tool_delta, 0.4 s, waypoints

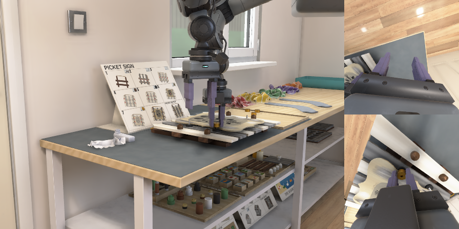R 158 284 1336, 0 100 0, -99 0 -11, 24. L 81 173 1076, 0 100 0, -91 0 -40, 60. Base. Camera 354, 0 19 98, 100 0 0

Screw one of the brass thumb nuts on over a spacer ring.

R500500501500500500515 L500500500
